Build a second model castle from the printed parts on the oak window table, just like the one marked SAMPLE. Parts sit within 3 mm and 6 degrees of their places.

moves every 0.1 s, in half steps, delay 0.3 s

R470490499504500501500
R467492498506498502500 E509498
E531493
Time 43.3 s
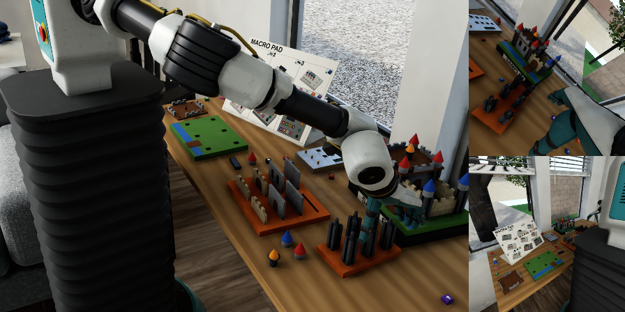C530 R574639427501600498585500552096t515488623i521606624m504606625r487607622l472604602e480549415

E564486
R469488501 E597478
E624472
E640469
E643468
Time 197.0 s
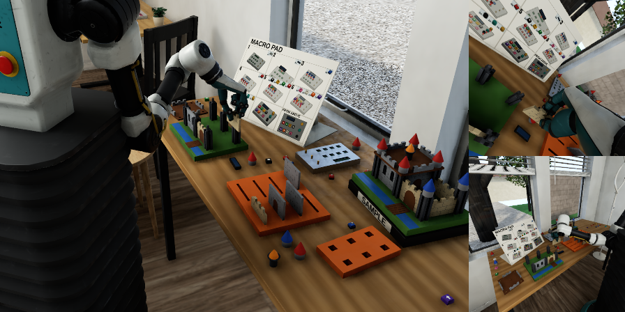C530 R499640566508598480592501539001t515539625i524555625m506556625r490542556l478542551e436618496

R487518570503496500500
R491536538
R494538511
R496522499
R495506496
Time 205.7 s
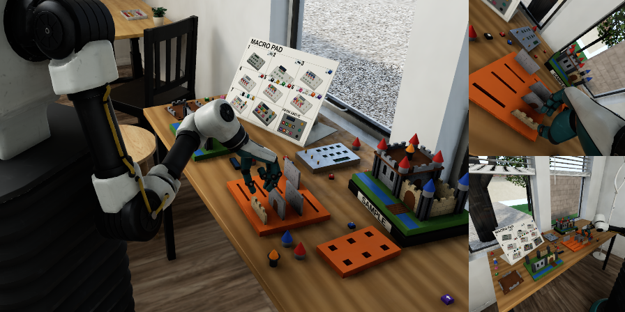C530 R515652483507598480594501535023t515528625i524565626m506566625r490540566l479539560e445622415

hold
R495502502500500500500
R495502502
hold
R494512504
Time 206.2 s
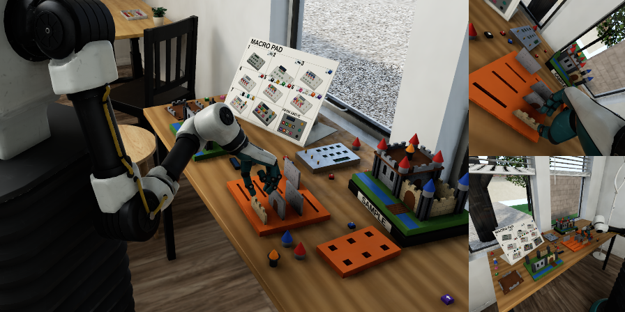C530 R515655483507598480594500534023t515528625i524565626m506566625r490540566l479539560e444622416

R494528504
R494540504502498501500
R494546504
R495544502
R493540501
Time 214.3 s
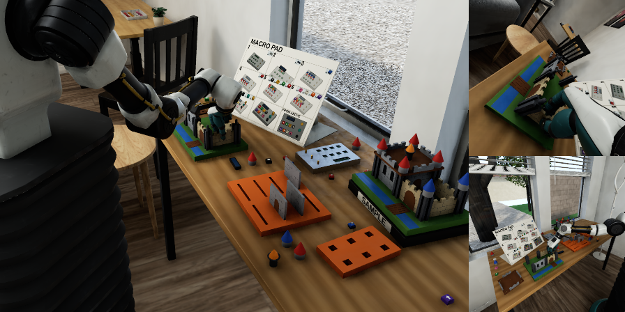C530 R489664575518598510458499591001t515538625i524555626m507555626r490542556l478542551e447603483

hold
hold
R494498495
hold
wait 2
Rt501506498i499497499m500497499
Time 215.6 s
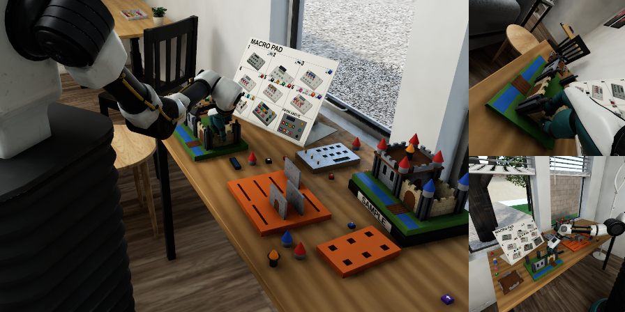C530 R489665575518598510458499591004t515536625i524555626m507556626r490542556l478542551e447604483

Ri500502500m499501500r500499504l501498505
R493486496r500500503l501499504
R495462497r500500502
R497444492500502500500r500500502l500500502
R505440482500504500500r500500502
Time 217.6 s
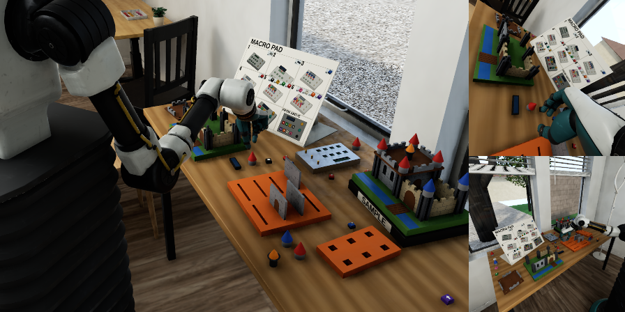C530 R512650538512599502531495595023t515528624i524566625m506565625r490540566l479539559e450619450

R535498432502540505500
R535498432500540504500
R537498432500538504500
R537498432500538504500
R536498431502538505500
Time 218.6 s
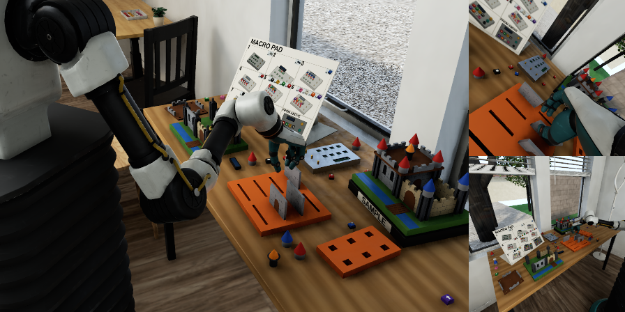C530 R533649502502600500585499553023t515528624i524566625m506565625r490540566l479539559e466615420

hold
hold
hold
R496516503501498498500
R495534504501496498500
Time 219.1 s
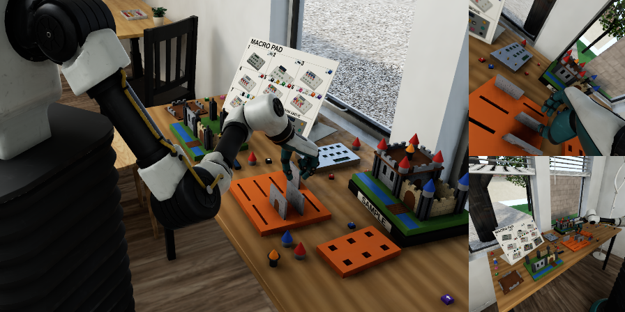C530 R539649492499600500594501535023t515528624i524566625m506565625r490540566l479539559e471610413

R495544504
R496544503
R496540500
R494532499
R494524499
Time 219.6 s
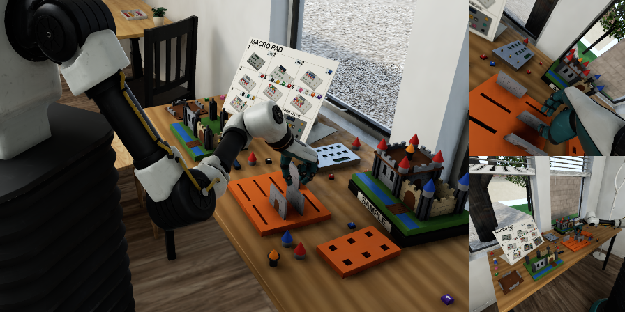C530 R539654493500600500593500536023t515528624i524566625m506565625r490540566l479539559e469612414

R494520499
R496512500
hold
hold
hold
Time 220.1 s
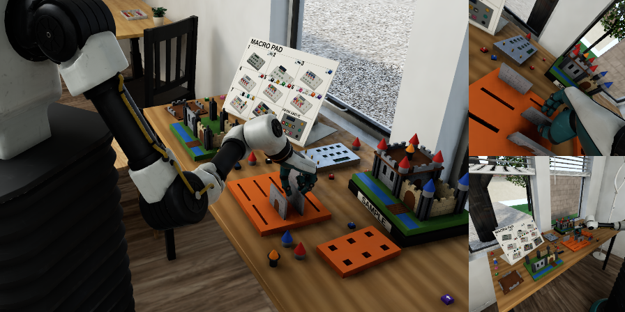C530 R539662493500600500593500536023t515528624i524566625m506565625r490540566l479539559e465614416

Rt500505500i500495500m500495500
hold
Rt500505500i500495500m500495500
Rt500505500i500495500m500495500
Rt500505500i500495500m500495500
Rt500505500i500495500m500495500
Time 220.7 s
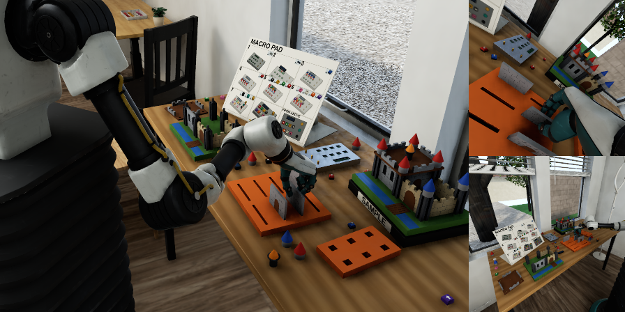C530 R539662493500600500593500536014t515532625i524562625m506561625r490540566l479539559e465615416

Rt500505500i500494500m500495500
Rt500501500i500494500m500499500
Rt500503499i500498499m500498499
Rt501508497i499498498m500497498r500500499l500500499
Rt501513496i498497498m500495498r500500497l500500497
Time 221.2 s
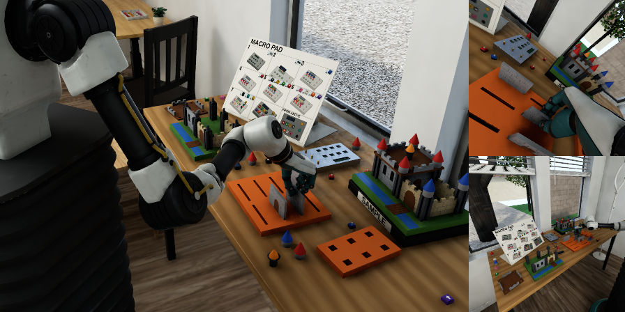C530 R539662493500600501593500536003t515537625i524555626m506555626r490540566l479539559e465615416

Rt501514495i498495498m500494497l501500497
R494488499i499494498r500500497
R494466499t501512496r500500497l501501498
R493446510498502499500l501500498
R488438528498504499500r500500497l500500498
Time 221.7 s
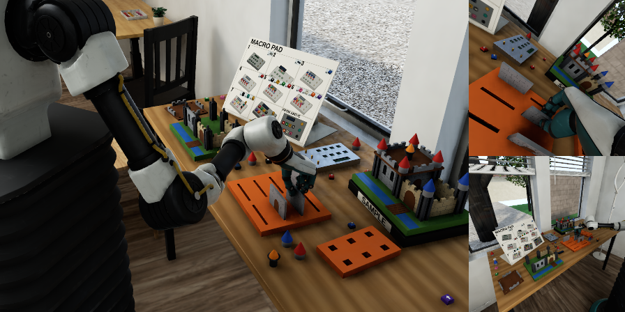C530 R539662493500600500593500536002t515539624i523555626m507555626r490540563l479539557e465615416

R482438553500508500500r500500497l500500498
R474446577500512500500
R469454590500516500500i498494498r500501498l500501498
R468458594500516500500
R468456594498516499500
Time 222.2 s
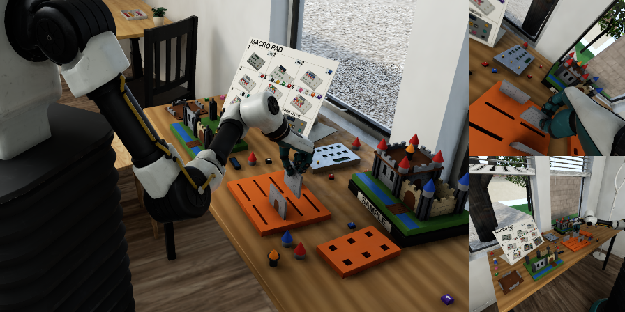C530 R537648500500600501595500532001t515538624i524555625m507555626r490540559l479540553e467615422

R469454592498516499500r499501499l500501499
R469456592500516500500
R470458588500514500500
R474464577500512500500r500502499
R480472557500510500500
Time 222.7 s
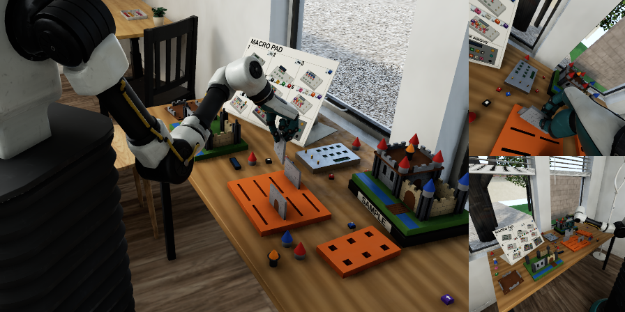C530 R530637524500600500599500517001t515538624i524555626m507555626r490541557l478541552e457616455

R484482535501506498500
hold
hold
R496500500500500500500
hold
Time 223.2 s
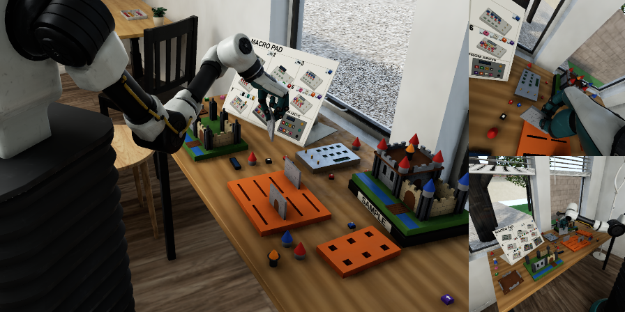C530 R526629539500600500600500508001t515538624i524555626m507555626r490543556l478542551e452608475

hold
hold
hold
B502501504
B509503514
B518506529
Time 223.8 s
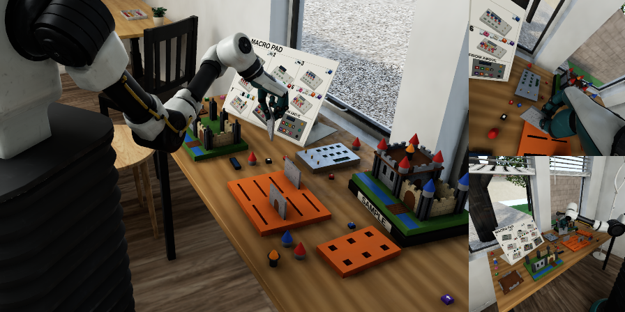C530 R526629539500600500600500508001t515538624i524555626m507555626r490543556l478542551e451608475

B527509543
B534512554
B539514560
B539514562
B537514559
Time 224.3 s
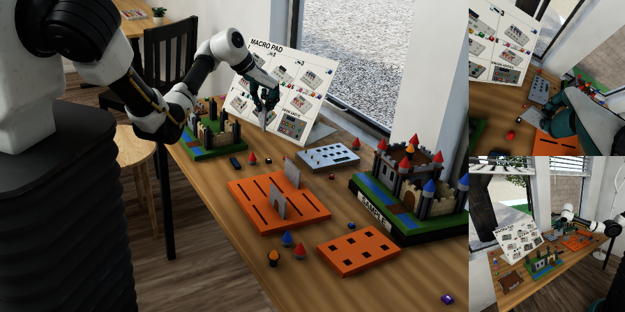C530 R519629556500600501599500516001t515538624i524555626m507555626r490543556l478542551e450607488

B533512553
B526509542
B517506529
B508503513
hold
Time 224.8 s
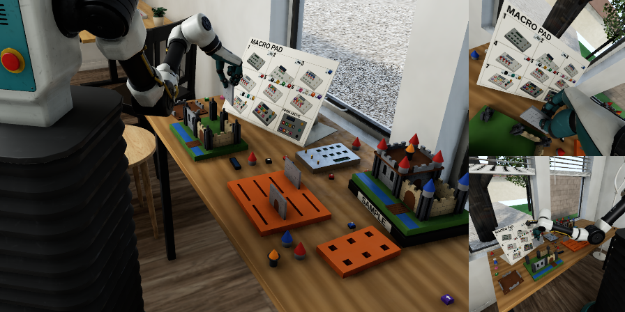C530 R493630605500600500593500537001t515538624i524555626m507555626r490543556l478542551e440608521

hold
hold
hold
hold
hold
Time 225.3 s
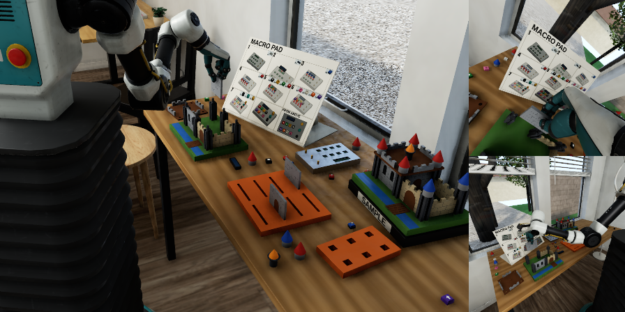C530 R485629614500600500591500541001t515538624i524555626m507555626r490543556l478542551e437608529

hold
hold
R499510496501500499500
R500524497502498496500
R500530500502498493500
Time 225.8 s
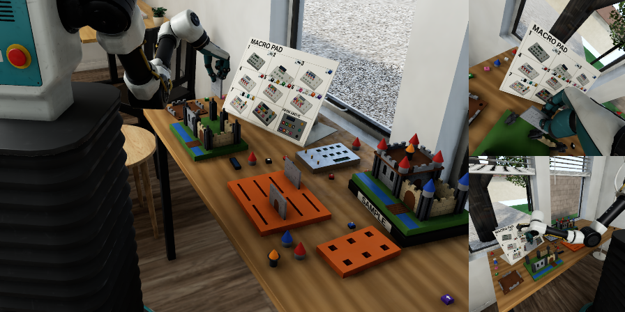C530 R485629615500600500591500542001t515538624i524555626m507555626r490543556l478542551e437608529

R499524501
hold
R496504498
R496500498
hold
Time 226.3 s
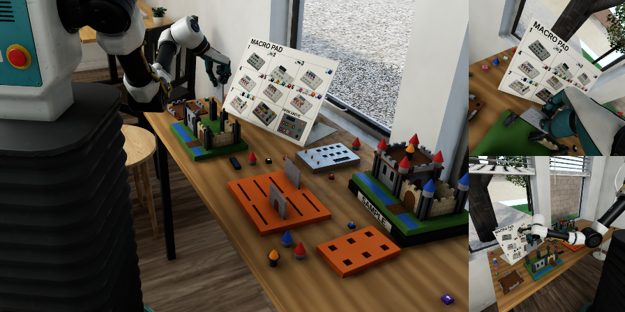C530 R486634615502600501591497542001t515538624i524555626m507555626r490543556l478542551e437609527

hold
hold
hold
R494500500
hold
R493500498
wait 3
R496506498504496499500
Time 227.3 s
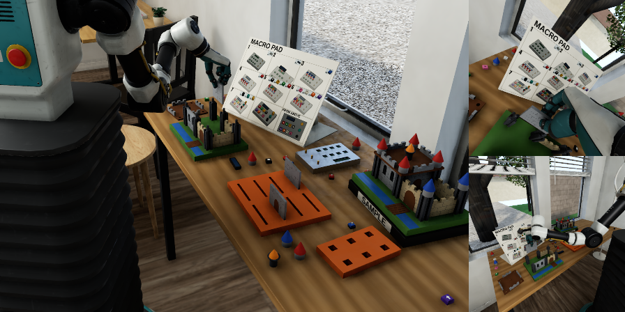C530 R486635615502600501591497542001t515538624i524555626m507555626r490543556l478542551e437609527

R496512498510492499500
R496518496
R496518496
R496518498
R494516500
R494514500
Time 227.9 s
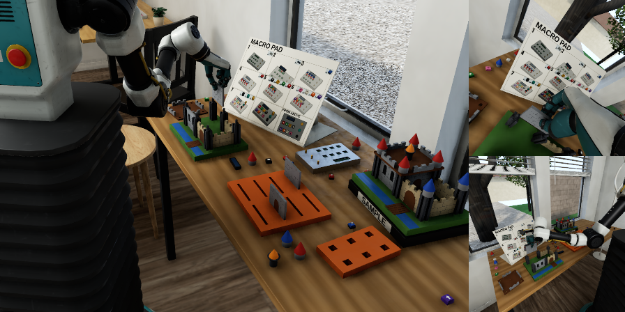C530 R486637615502600506589495545001t515538624i524555626m507555626r490543556l478542551e437611524

R496512498
R496510498
R494512497
R494514497
R494516497
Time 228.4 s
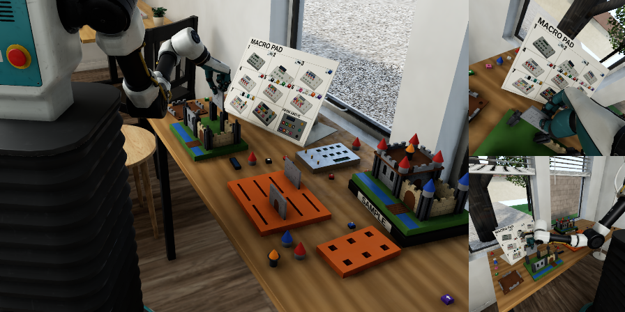C530 R486641615502600506589495545001t515538624i524555626m507555626r490543556l478542551e437612523

R496512498
R494508500501498501500
Rt503511497i499495498m499493497
hold
hold
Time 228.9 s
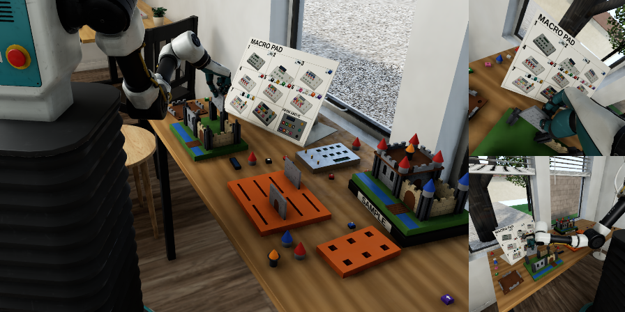C530 R486643615503600506589495544001t514539624i523555625m507555626r490543556l478542551e437612523

R493494501
R493484501
R493476501
R494474500
R494472497
R494476497
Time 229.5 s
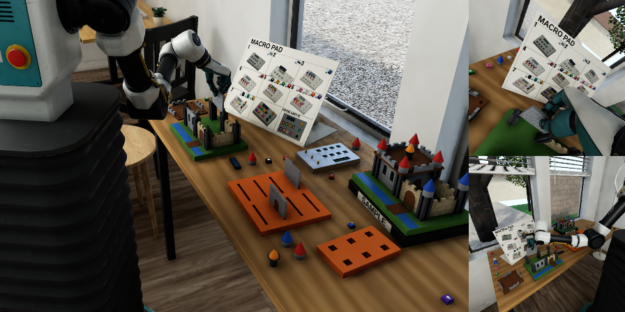C530 R486642615502600507589495545002t515538625i524555625m506554626r490543556l478542551e437612523

R496484498
hold
R496500498
hold
Rt501512496m500495497
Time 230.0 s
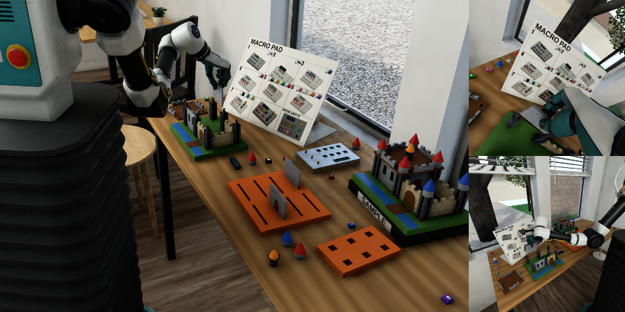C530 R486636615502600507589495545002t516538625i524555625m506554626r490543556l478542551e437611524

R496498498496498498500
R494494500490496498500
R493492501485496498500
R496496501482494498500
R496498501485494498500
R496500498
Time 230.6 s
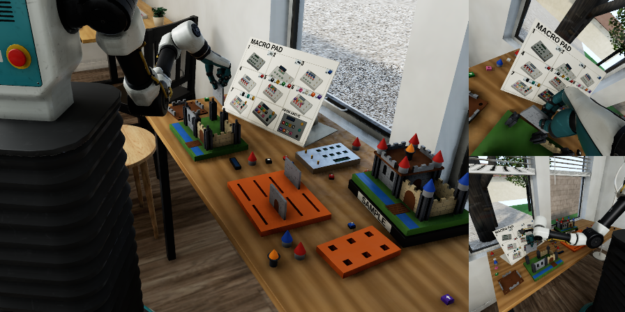C530 R486636615502600504589496546002t516538625i524555625m507554625r490543556l478542551e437610525

hold
hold
hold
R496506498507500502500
R497512497513498505500
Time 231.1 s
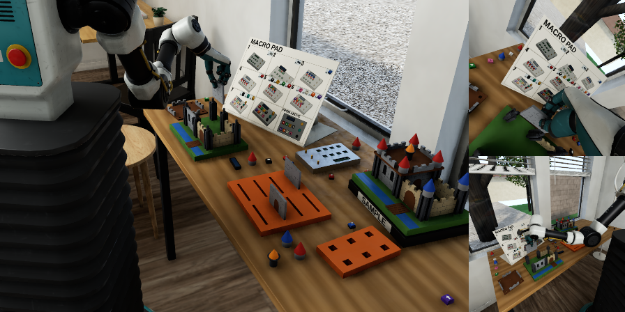C530 R486635615503600494587500549002t516538625i524555625m507554625r490543556l478542551e437608529

R496516496
R496516496
R496516498501500499500
R496516498
R494514500
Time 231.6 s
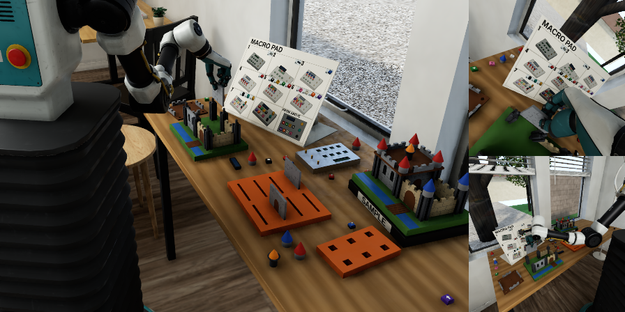C530 R486637615501600499587500549002t516538625i524555626m507554625r490543556l478542551e438610526

R494512497
R494512497t500511496
R496512498
R496514498
R496514498
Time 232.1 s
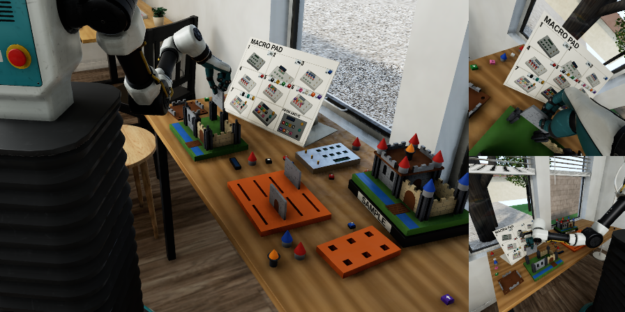C530 R486641615501600500587499549002t516538625i524555626m507554625r490543556l478542551e438610525

R494512497
hold
hold
hold
hold
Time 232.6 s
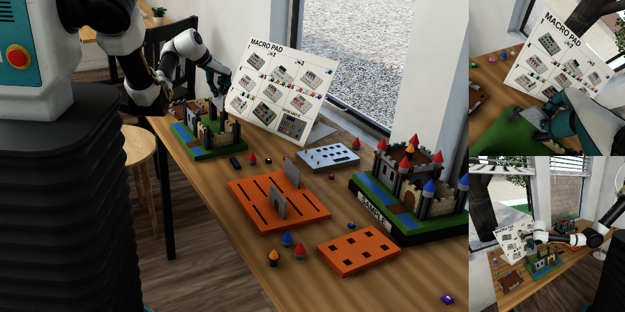C530 R486643615501600500587499549001t514538624i523555625m507555625r490543556l478542551e438611525

R493492501
R493482501
R494474500
R494472497
R494472497
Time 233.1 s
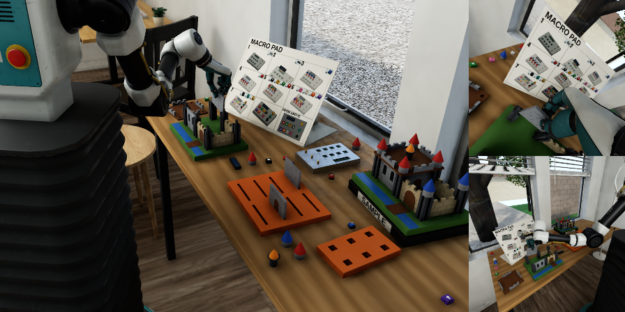C530 R486643615501600500587499549001t514538624i523555625m507555625r490543556l478542551e438611525

R496476498
R496484498
hold
hold
Rt502512496
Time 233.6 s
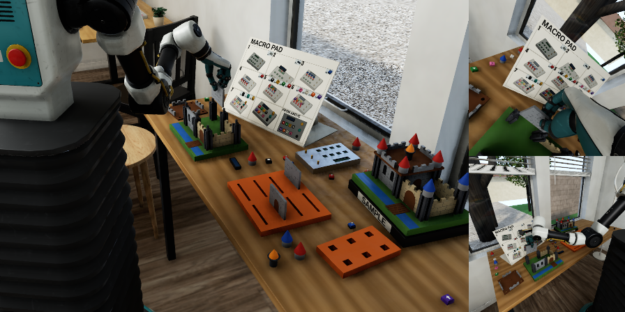C530 R486637615501600500587499549002t515538624i524555625m507555625r490543556l478542551e438610526

hold
R494500500497500500500
R494496500492502497500
R494494503486506494500
R494498503485506492500
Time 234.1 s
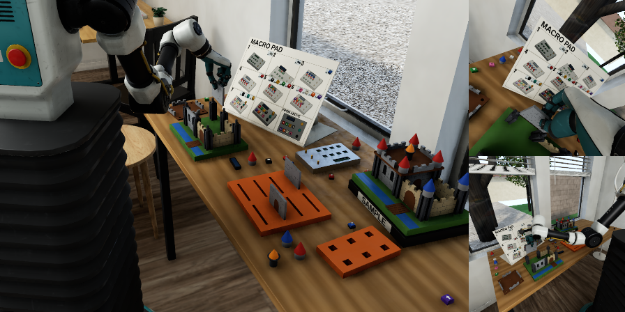C530 R486636615501600500587499549002t515538624i524555625m507555625r490543556l478542551e438610526

R494498503489504494500
hold
R494498497499500499500
hold
hold
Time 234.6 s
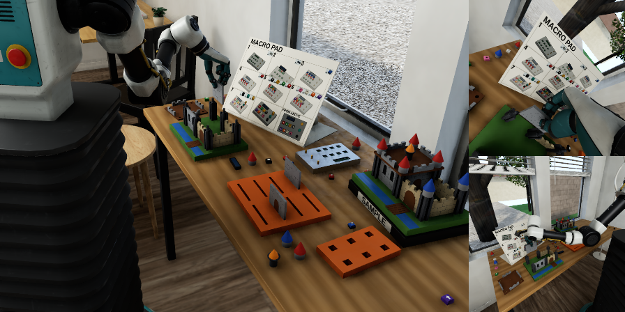C530 R486635616505599490589500545002t515538624i524555625m507555625r490543556l478542551e436606531

R496508498
R494514497501498499500
R496516496
R496516496499498499500
R496516498
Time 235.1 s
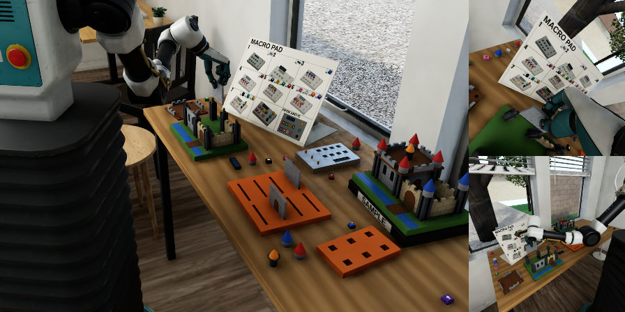C530 R486636615505599489589500545002t515538624i524555625m507555625r490543556l478542551e436606532

R496516498
R496514498
R496512498
R496510498
R496510498
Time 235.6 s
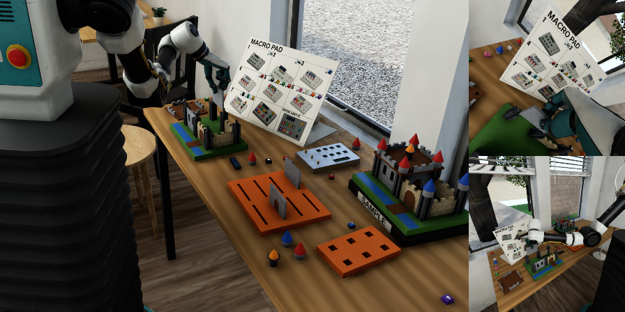C530 R486640615505599489589500546002t515538624i524555625m507555625r490543556l478542551e436607531

R494512497
R496514496
hold
R496504498
hold
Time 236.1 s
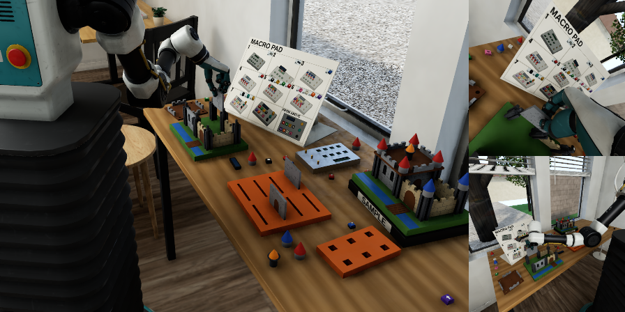C530 R486643615505599489589500546002t515538624i524555625m507555625r490543556l478542551e436607530

hold
hold
R496514496501498501500
R496532496
R496548496
R496550498
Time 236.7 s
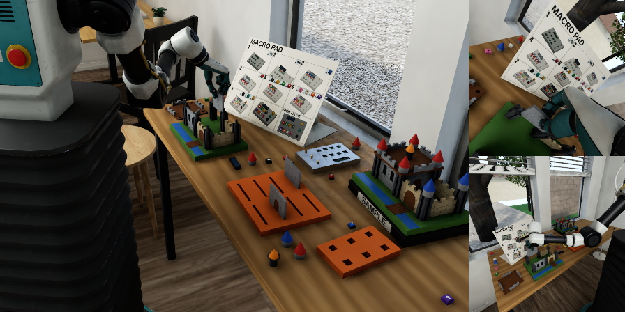C530 R486644615505599489589500546002t515538624i524555625m507555625r490543556l478542551e436607530

R496544498501498499500
R497536497
R496526496
R496518496
R494510497
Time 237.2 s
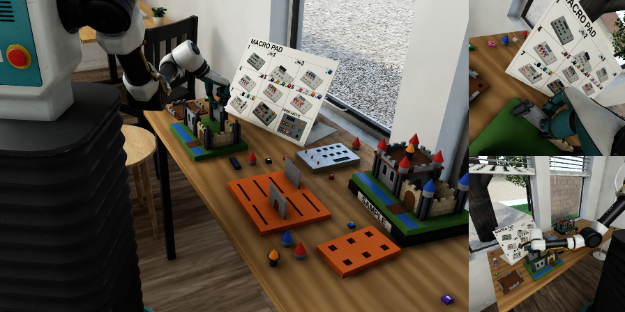C530 R486656615505599490588500547002t515538624i524555625m507555625r490543556l478542551e436608528

hold
hold
Rt502509497i500496498m499496498
Rt501503499i500499499m500499499
Rt500499500i500501500m500501500
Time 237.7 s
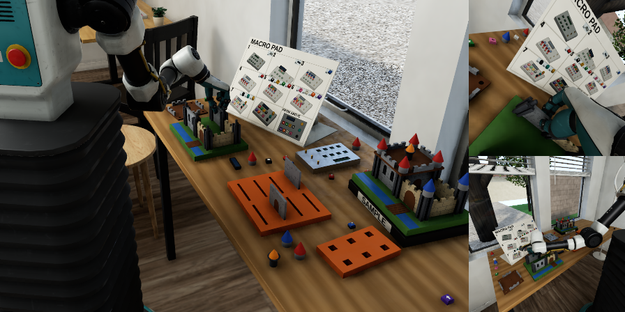C530 R486659615505599490588500547001t515538624i524555625m507554625r490543556l478542551e436609528

Rt500497500i500503500m500503500
Rt500495500i500505500m500505500
Rt500490500i500510500m500511500r500499502l501498502
Rt500492500i500507500m500508500r500498506l501497503
Rr500499504l500498505
Rt500499500r500499503
Rr500500502l500500502
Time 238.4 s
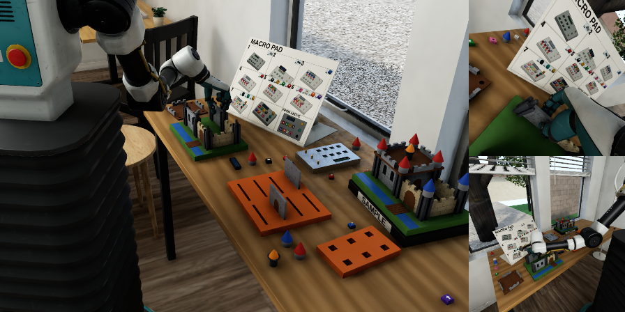C530 R485659615505599490588500547018t515530625i524564625m507563625r490542557l479540552e436609528

R497496497l501500502
R497476497r500500502
R497452497r500500502l501500502
R496436493r500500502l500500502
R495432483500500500500r500500502
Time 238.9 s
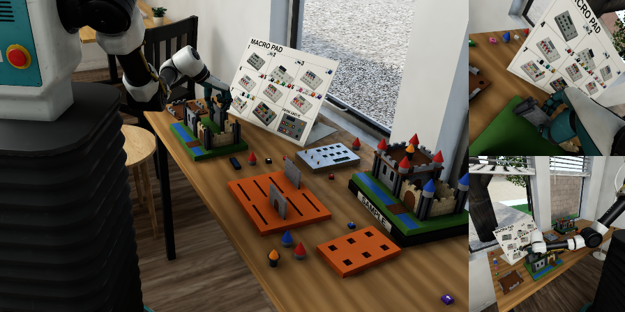C530 R486659615505599490588500547023t515528625i524565625m507566625r490541562l479539557e436609528

R497444456501502501500
R500462426501504501500r500499501
R502482402503504500500
R501498392504504502500
R500508388504504502500
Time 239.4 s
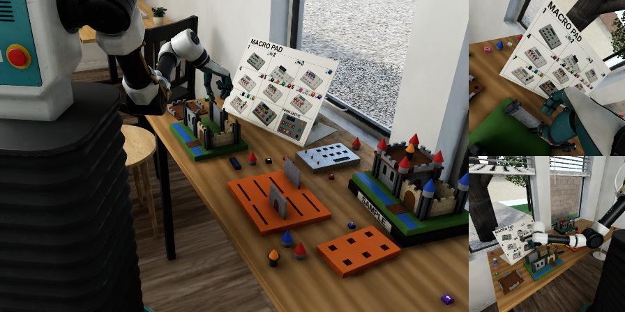C530 R486644609504600491589500545023t515528625i524565625m507566625r490541565l479539559e437610525

R500508391504504502500
R499508390503504503500
R500508391503506503500
R500508391504506502500
R499510392504504502500
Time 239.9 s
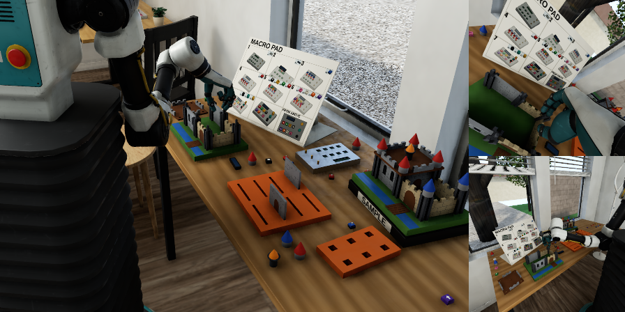C530 R488643582502600496591500542023t515528625i524565625m507566625r490540566l479539559e440621501

R497512394504504502500
R497514405503504503500
R496526433
R494536467
R493530490500500500500
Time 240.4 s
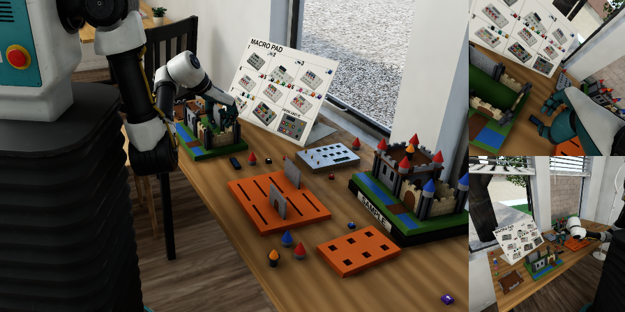C530 R489645554500600500593500537023t515528625i524565625m507566625r490540566l479539559e448622471

hold
hold
hold
hold
B499499500
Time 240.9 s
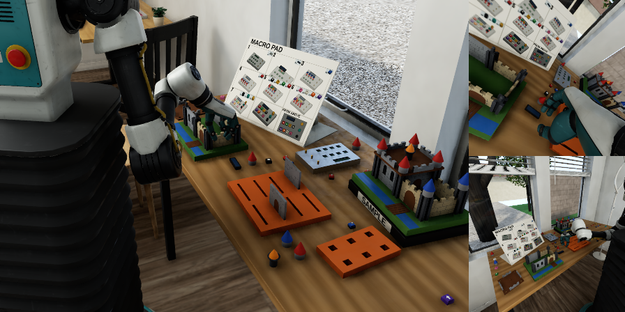C530 R490650548499600500593501536023t515528625i524565625m507566625r490540566l479539559e451619459

B496497500
B491493500
B486489500
B482485500
B478482500
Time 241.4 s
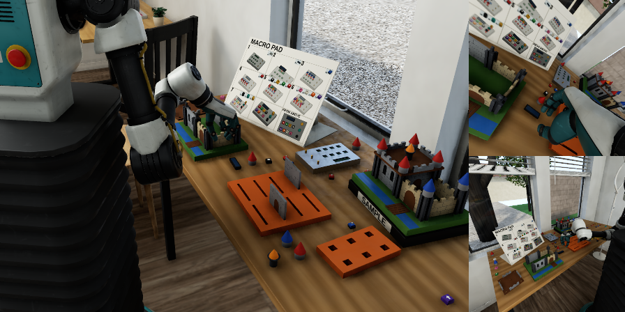C530 R490650547500600499593501536023t515528625i524565625m507566625r490540566l479539559e452619458

B474479500
B472477500
B469475500
B467473500
B466472500
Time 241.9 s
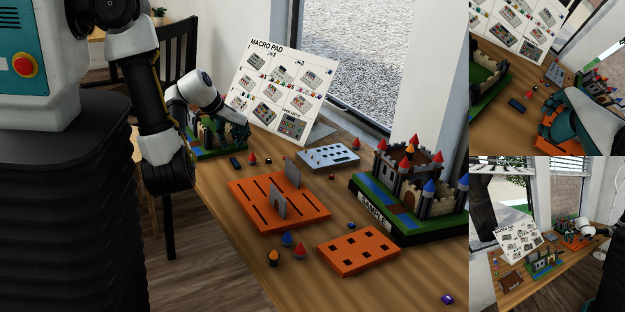C530 R499650534499600500593501536023t515528625i524565625m507566625r490540566l479539559e460619446

B465471500
B465472500
B465472500
B467473500
B469475500
